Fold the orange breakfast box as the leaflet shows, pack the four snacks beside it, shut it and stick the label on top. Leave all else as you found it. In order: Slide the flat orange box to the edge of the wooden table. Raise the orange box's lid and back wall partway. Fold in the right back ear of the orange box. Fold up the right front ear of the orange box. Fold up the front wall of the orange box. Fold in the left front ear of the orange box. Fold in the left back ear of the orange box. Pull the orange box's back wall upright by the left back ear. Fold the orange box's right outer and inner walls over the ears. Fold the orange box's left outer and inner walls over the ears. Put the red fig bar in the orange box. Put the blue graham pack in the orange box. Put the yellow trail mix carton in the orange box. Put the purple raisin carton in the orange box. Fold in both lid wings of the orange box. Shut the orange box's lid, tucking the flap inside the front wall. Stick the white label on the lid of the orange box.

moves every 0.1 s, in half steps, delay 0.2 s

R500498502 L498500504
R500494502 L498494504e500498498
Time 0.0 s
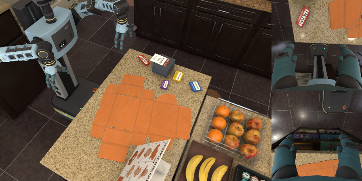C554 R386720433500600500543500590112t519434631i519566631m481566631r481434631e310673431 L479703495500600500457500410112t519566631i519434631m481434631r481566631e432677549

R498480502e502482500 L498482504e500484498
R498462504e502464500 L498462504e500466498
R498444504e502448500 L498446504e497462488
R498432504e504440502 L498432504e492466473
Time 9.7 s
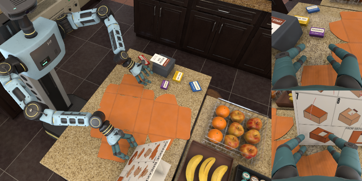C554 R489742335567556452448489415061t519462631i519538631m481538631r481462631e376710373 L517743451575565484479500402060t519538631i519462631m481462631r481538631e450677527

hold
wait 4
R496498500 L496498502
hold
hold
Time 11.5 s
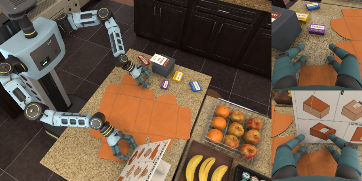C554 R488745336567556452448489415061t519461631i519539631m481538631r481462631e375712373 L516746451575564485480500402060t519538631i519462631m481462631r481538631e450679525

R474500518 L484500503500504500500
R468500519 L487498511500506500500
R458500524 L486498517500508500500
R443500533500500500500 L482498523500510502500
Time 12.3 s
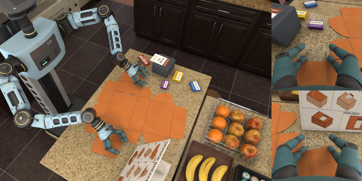C554 R474745344568555451448490415061t519461631i519539631m481538631r481462631e360716364 L510747454574564478472500404060t519538631i519462631m481462631r481539631e450678533

R402500564 L467498537500518500500r500500501
R406500560 L469500533500518500500
R417500553 L471500530500516500500e487512553
R430500544 L474500524500514500500e488514547
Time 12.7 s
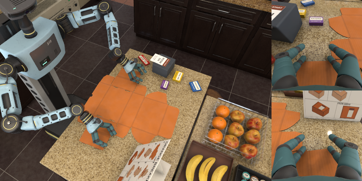C554 R460745353568555451448490415061t519461631i519539631m481539631r481461630e350717360 L505746460571564471463500407060t519539631i519462631m481462631r481539631e449680542

R445502537r500499501 L478500520500510500500e491520535
R457502528 L485500515500508500500
R468502519r500500501 L489500511500506500500
R481502512 Lr500500499
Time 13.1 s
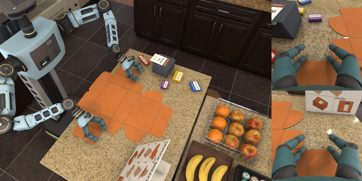C554 R448745361568555451448490415061t519461631i519539631m481539631r481461631e340717357 L501746463569564465455500411060t519539631i519462631m481462631r481539632e446683552

hold
hold
hold
Lr500499500 B499500500
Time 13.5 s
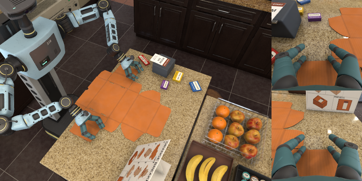C554 R445745362568555452448490415061t519461631i519539631m481539631r481461631e338717357 L500747464568564464454500411060t519539631i519462631m481462631r481539631e445683553

B491500500
B478500500
R492502503 B467500499
Lr500498500 B469501499
B482501500
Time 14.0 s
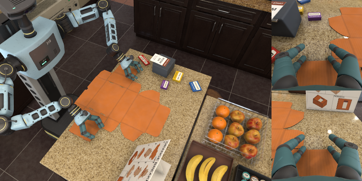C554 R443745364568555452447491415061t519461631i519539631m481539631r481461631e335716359 L498747465568564464454500411060t519539631i519462631m481462631r481539631e442683555

Lr500499500
L513510493502500502500
Lr500501500
hold
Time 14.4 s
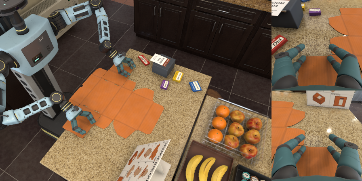C554 R433745369568555451448490415061t519461631i519539631m481539631r481461631e327717363 L488746471569563464454500411060t519539631i519462631m481462631r481538631e435683559

hold
hold
R503494494504498500500 L506494499500500500500r500502501
R507492487508496503500 L512490495
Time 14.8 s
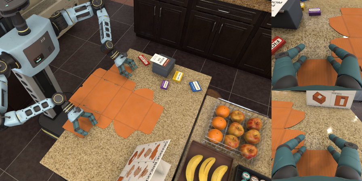C554 R435745368568555452448490415061t519461631i519539631m481539631r481461631e328717363 L490746470568564464454499411060t519539631i519462631m481462631r481538630e435683559

R510494475518494506500 L521494494500502500500
R511502467524490506500 L521502494502502498500r500499500
R506510472522492506500 L512508495r500499500
R503512484 L502508498
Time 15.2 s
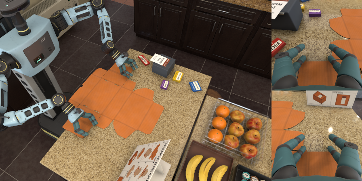C554 R436745366568558455449493414061t519461631i519539631m481539631r481461631e328716362 L492745469568564464454499411060t519539631i519462631m481462631r481540631e435682558

R498508500 L490504499500500500500
R493504511502498500500 L480502500
R488502519 L474502504
R484502523 L473500506
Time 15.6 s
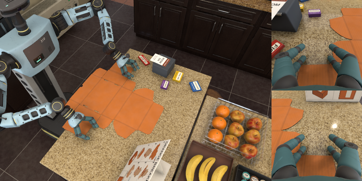C554 R437747363567564463452500412061t519461631i519539631m481539631r481461631e326714362 L493747468568564464453500412060t519539631i519462631m481462631r481539631e436683557

R484502519 L477500508m500499501
R485502515 L483500509
hold
Rr500499499 L494502503
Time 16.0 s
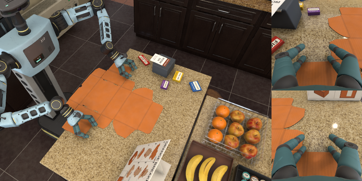C554 R435747366568564464453500412061t519461631i519539631m481539631r481462631e325714362 L489747469568564464453500412060t519539631i519462631m481462631r481538631e435683558

Rm500499499
hold
hold
R505484494504498498500 L490482499
R515466487512498497500 L480464494
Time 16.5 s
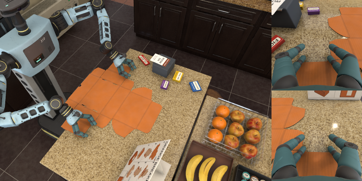C554 R434747366568564464453500412061t519461631i519539631m481539631r481461631e324714362 L488747469568564464453500412060t519539631i519462631m481461631r481538631e435683559

R532452479531498493500 L451452484500498502500e499474492
R546452476551498486500m500500501 L418458471502500502500
R561460473572496480500r500500501 L383472462504500504500
R569468474586496475500 L359486456504500504500
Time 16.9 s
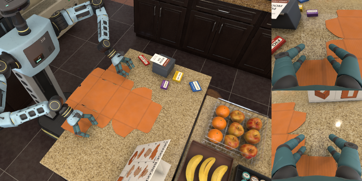C554 R438742364569566471454510412061t519461631i519539631m481538630r481461630e325713361 L484741468567565464453500412060t519538631i519462631m481461631r481538631e434682559

R575474474595496472500 L346494452503500506500e517478425
R577476475599496472500 L340496450503500506500
R578478475599496472500 L338496450503500506500
R576482477597498472500 L340498452503500506500
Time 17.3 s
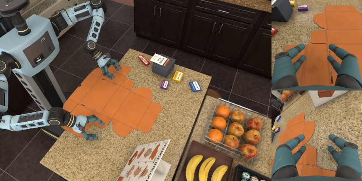C554 R450737361577563506460556427061t519461631i519539631m481539631r481461631e330713362 L461739460566567465453500412060t519538631i519462631m481461631r481538631e436678552

R572492480591498474500 L349506457
R561506487578498477500 L365516462501500506500
R546522498558498483500 L398532473e495510397
R530534507535500489500 L433542484
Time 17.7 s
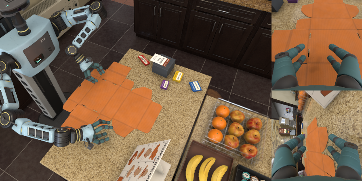C554 R463734357584540537471590468061t519461631i519539631m481539631r481461631e344718368 L435739452564569467454501411060t519539631i519462631m481461631r481538631e439675533

R515532509516500495500 L466544493
R505522508 L484540499
R501510506 L494528501
L498518502
